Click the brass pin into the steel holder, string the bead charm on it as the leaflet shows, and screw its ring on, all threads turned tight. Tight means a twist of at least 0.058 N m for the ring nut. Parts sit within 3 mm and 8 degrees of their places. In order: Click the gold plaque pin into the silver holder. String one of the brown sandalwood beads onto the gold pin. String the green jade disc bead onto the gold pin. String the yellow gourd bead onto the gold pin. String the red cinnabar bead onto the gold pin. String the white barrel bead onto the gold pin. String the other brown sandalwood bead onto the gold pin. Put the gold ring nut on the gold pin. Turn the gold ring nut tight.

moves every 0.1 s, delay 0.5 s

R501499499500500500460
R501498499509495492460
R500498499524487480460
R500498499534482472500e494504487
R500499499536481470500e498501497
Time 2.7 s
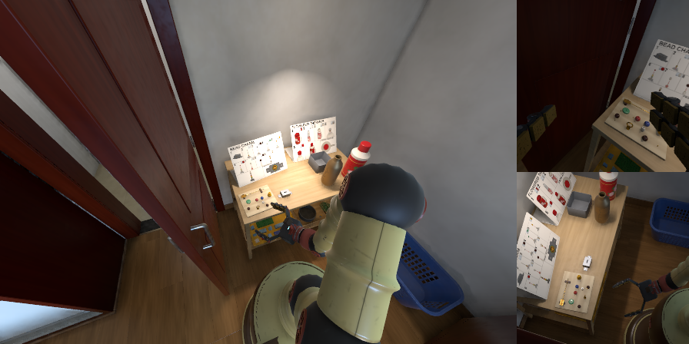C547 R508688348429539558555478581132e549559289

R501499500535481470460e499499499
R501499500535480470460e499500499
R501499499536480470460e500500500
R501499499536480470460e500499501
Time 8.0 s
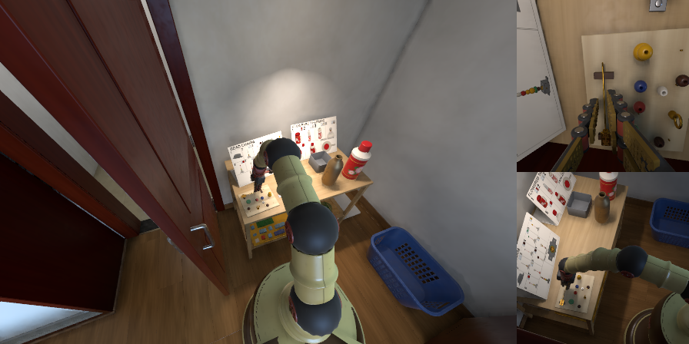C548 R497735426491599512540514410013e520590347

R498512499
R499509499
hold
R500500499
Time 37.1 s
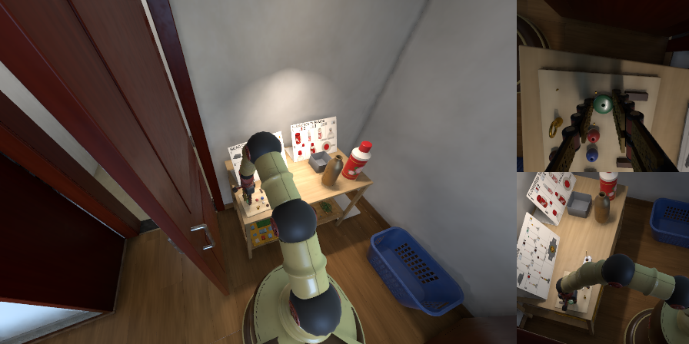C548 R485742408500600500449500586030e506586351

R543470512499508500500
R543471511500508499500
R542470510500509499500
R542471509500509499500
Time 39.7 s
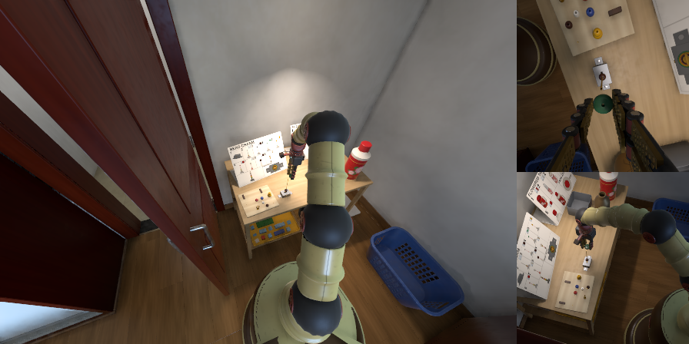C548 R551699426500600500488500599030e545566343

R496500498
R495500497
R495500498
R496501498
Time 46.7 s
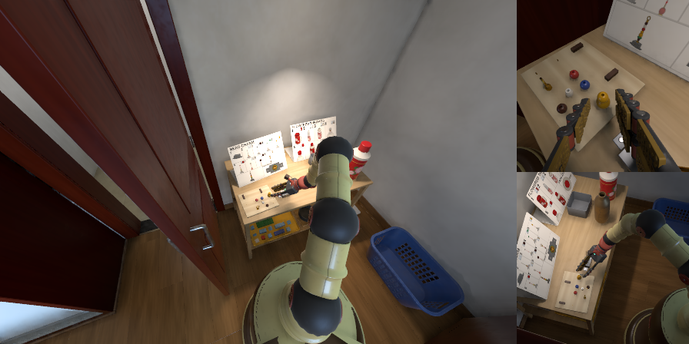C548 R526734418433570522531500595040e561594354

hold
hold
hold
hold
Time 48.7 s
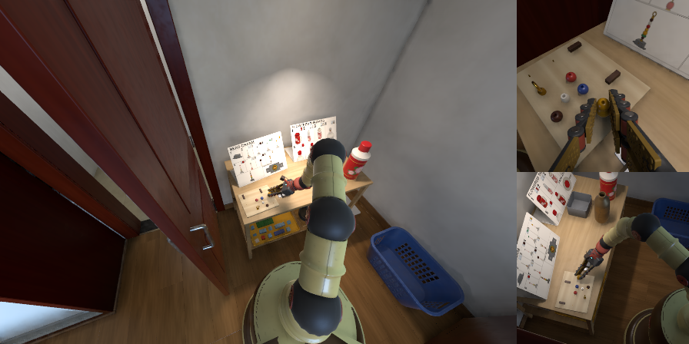C548 R521739419433571522531500595019e558597356

R500475499
R501463499
R506455500
R513452501
R518453503
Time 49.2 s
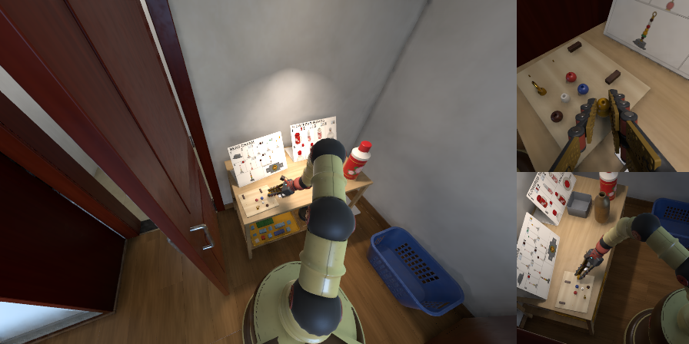C548 R521738419433571522531500595019e558595355

R522453505
R524454506
R525454506
R526462505
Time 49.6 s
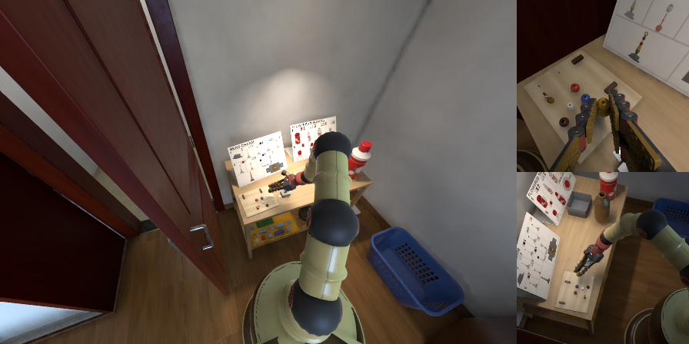C548 R523722420433571523532500595019e558582348

R528474505
R525486506
R519495504
R511499502
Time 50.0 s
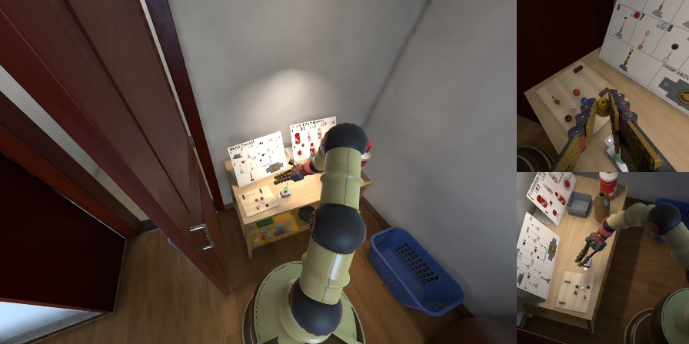C548 R533703422433571522531500595019e561572341

hold
hold
hold
hold
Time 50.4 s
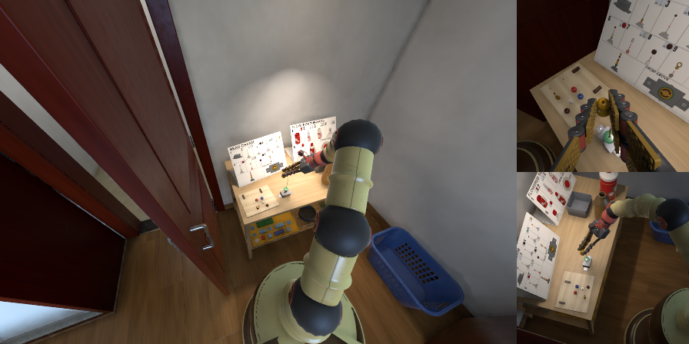C548 R543694425433571522531500595019e566571340

R502499499
R503499498
R504500497
R504500497
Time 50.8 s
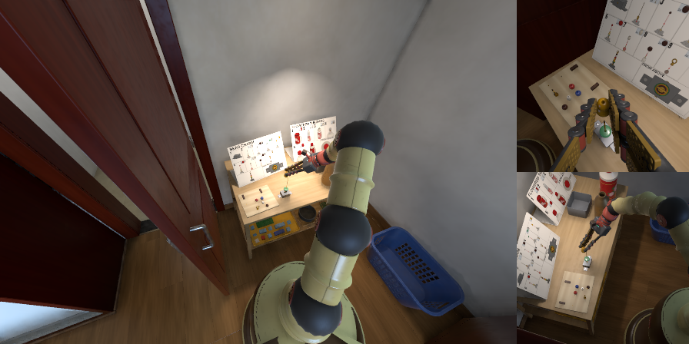C548 R545694426433571522531500595019e566571340

R504500497
R504500497
R503501498
R503502498
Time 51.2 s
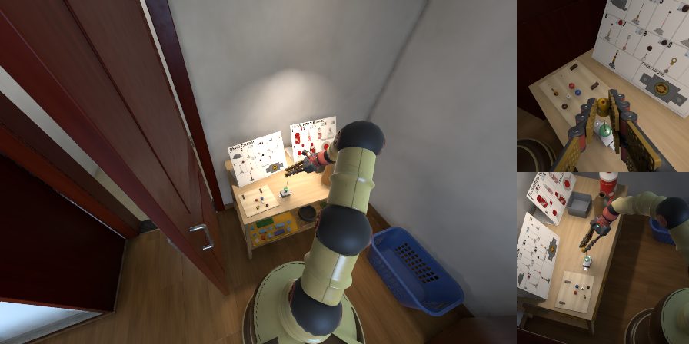C548 R546694426433571522531500595019e567571340

R502503498
R501503498
R500503499
R499503499
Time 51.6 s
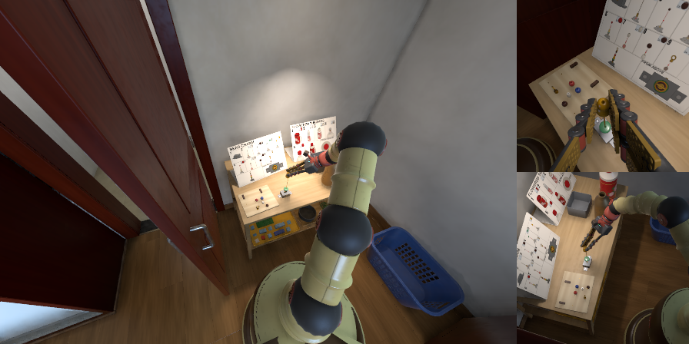C548 R548695425433571522531500595019e568572340

R499502498
hold
hold
hold
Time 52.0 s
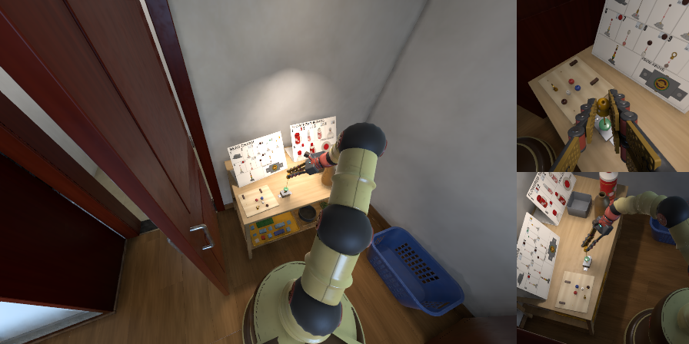C548 R549697425433571522531500595019e569573340

R500508499
R500519499
R499528499
R500530499
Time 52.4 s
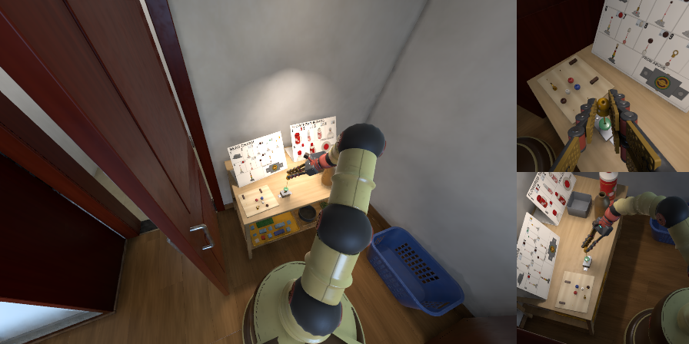C548 R549699425433571522531500595019e569574341

R500530499
R500528499
R499523498
R499517498
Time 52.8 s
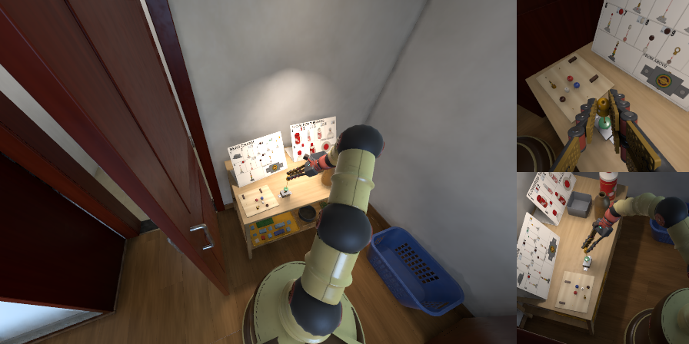C548 R549704425433571522531500595019e570579344

R500512498
R500509499
R500504499
hold
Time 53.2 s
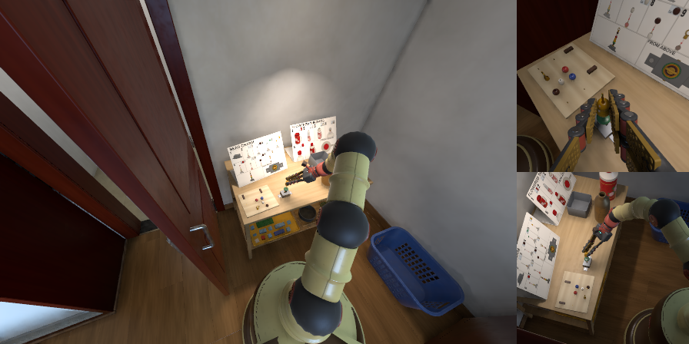C548 R549718425433571521531501595019e572587348

hold
R500498498500500500514
hold
hold
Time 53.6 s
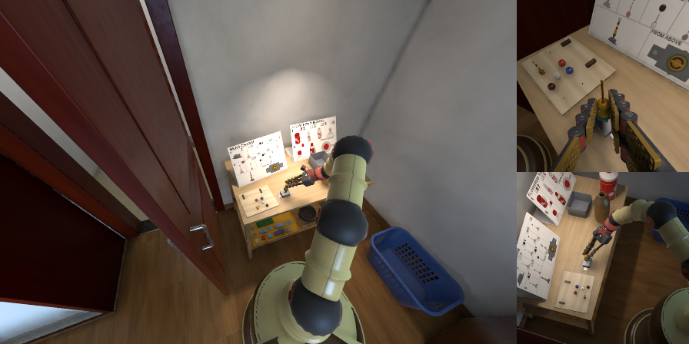C548 R549723425433571522531500595019e573590350

R499498499
hold
hold
hold
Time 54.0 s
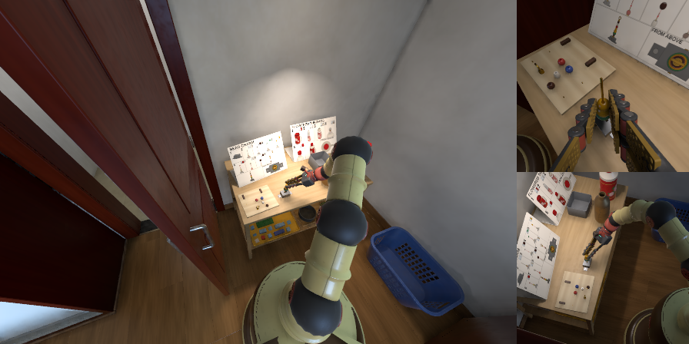C548 R549723425433571522531500595019e573590350

hold
hold
hold
R507490494
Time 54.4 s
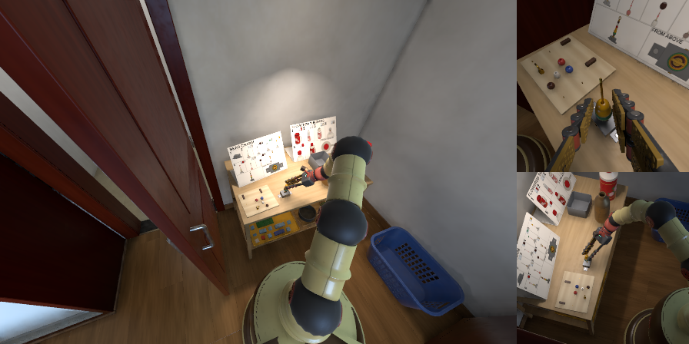C548 R549723425433571522531500595033e573590350

R514481489
R522472485
R523469483
R510476483500497496500
R491488484499495491500
R470504489498493486500
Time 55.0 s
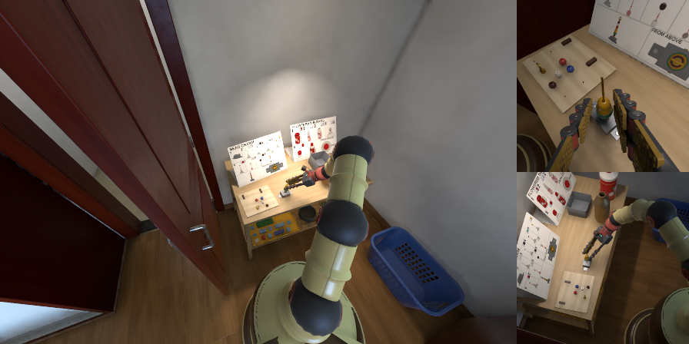C548 R552720422433571522531500595033e574587347

R457514494497492484500
R452519496497492484500
R453519495498492484500
R454518495499492484500
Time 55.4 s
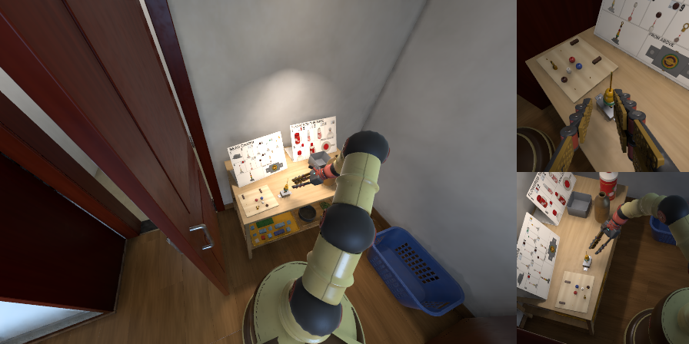C548 R556711417437575520528498596033e572578342

R453517495499492484500
R452518495498492484500
R452518495498492484500
R454518495499492484500
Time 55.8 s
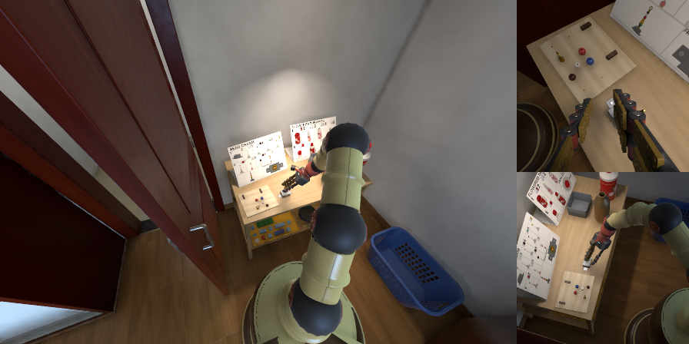C548 R538719414454588511516497599033e556574344

R455518495499492485500
R460515496499493487500
R467513496499495489500
R476508498500496492500
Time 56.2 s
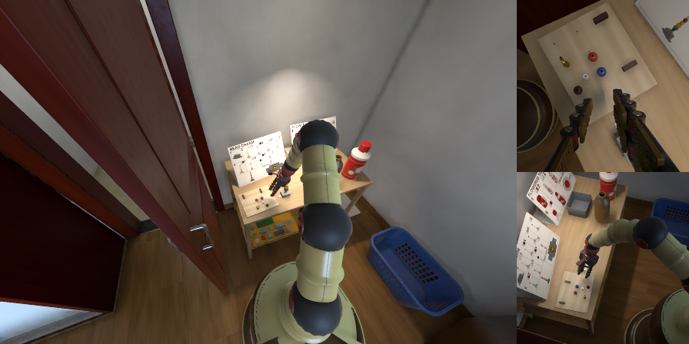C548 R518727413475597504504497600033e537575348

R485505497500497495500
R493501499500499498500
hold
R501499499500500500500
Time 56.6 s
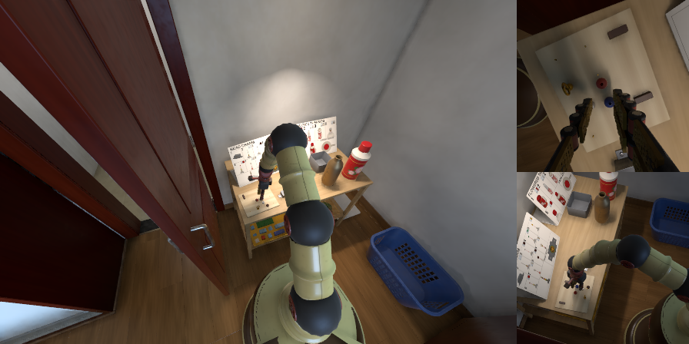C548 R502735411495600501493499600033e520580350

hold
hold
R500498499
hold
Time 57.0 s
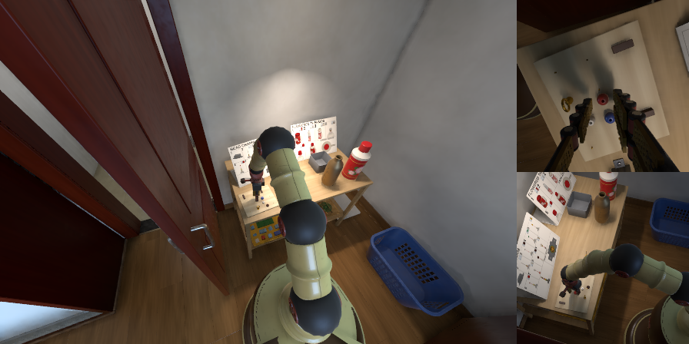C548 R498737411500600500490500600033e515582350

R501502499
R501511499
R501516499
R500515499
R500508499
R501502499
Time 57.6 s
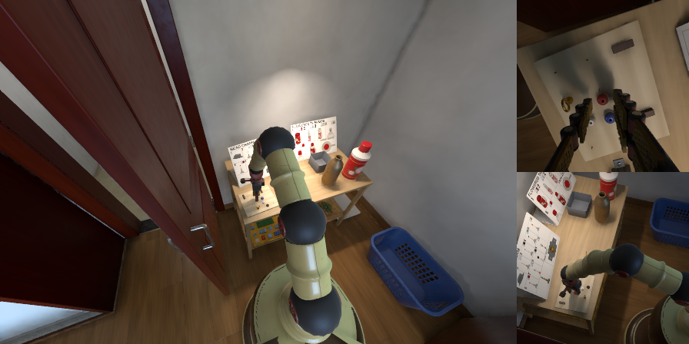C548 R498737411500600500490500600033e515583350

R501498500
hold
hold
hold
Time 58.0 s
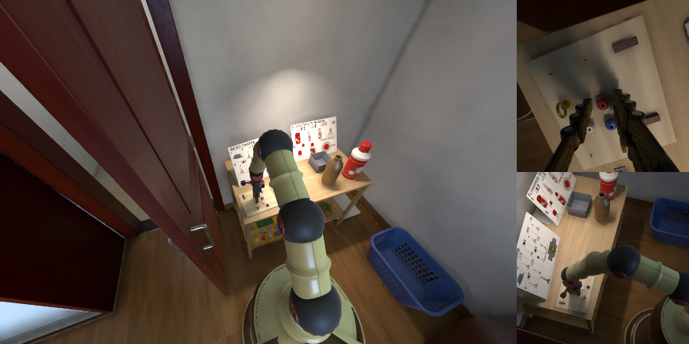C548 R498743410500600500490500600033e514587353

hold
hold
hold
R500499499500500500467
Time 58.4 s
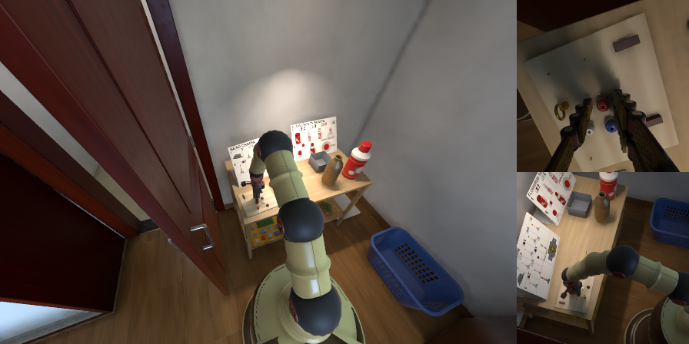C548 R498744411500600500490500600033e514587353

hold
hold
hold
R501498499
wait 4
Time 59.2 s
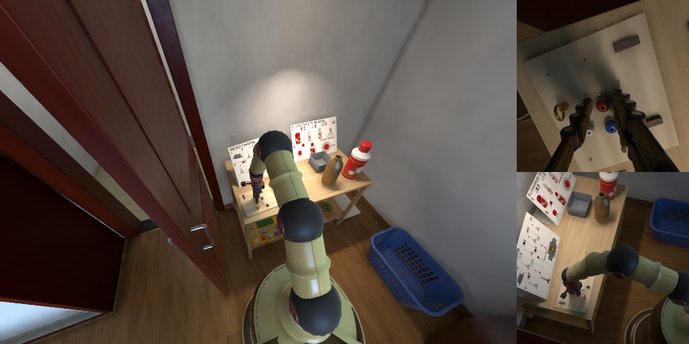C548 R498744411500600500490500600033e514588353

hold
R500493500
R501484500
R506472501
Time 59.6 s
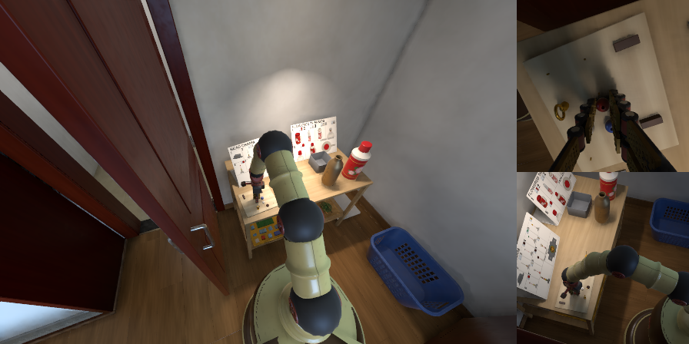C548 R498744411500600500490500600020e514587353

R515461502
R526456506
R536457509
R541461511
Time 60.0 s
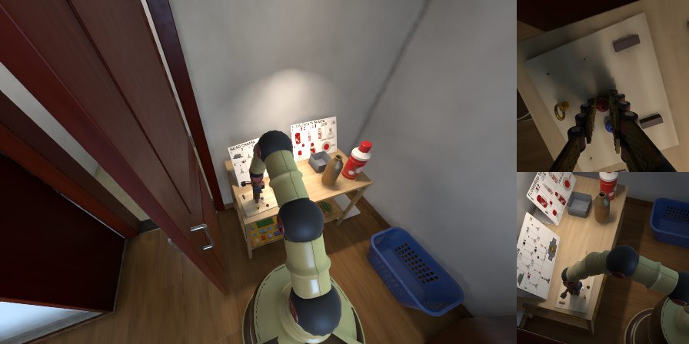C548 R498742411500600500490500600019e515585352

R543462511
R543462511
R542461510
R542461510
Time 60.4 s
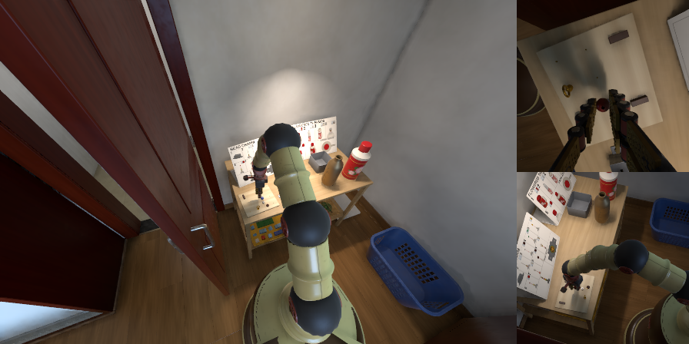C548 R506727413500600501490499600019e522574347

R542462511
R542471511
R541485511
R534498508
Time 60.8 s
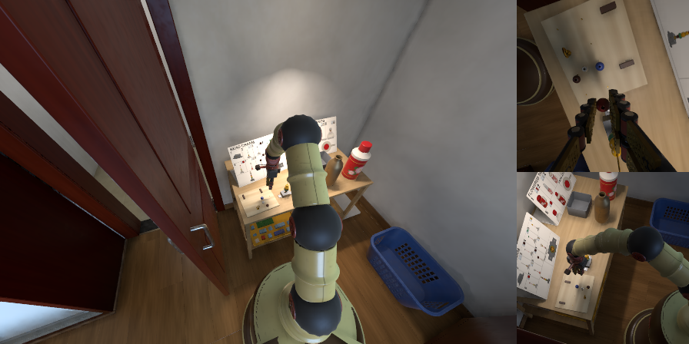C548 R523711418499600500490499600019e532567342

R524504505
R513503502
hold
R500498498
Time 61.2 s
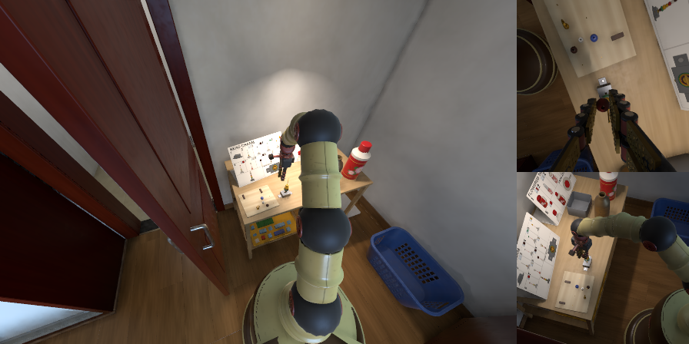C548 R541697424499600500490500600019e541564340

hold
hold
R499499499
R497500499
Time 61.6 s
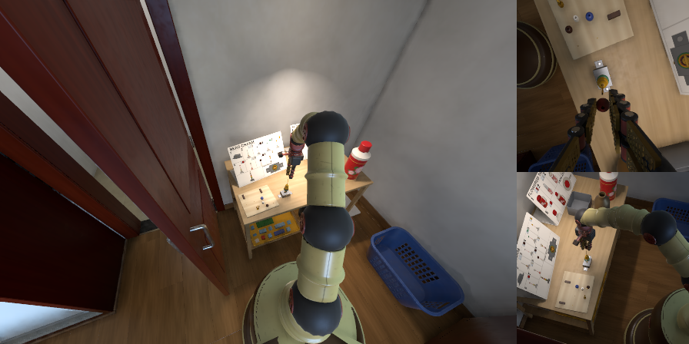C548 R550699426500600500490500600019e544566341

R495501498
R494501498
R494501498
R495502498
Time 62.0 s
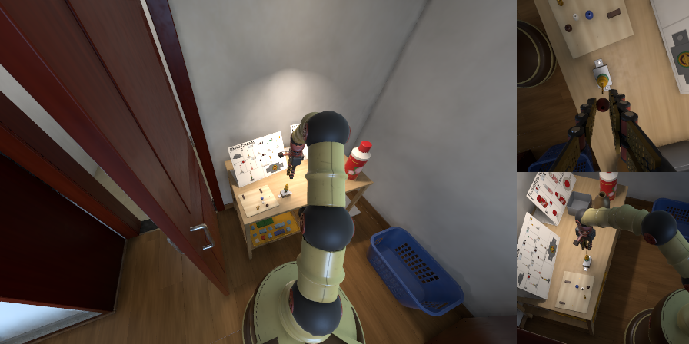C548 R550699426500600500490500600019e544566342

R497503498
R498503499
R499503499
R499504499
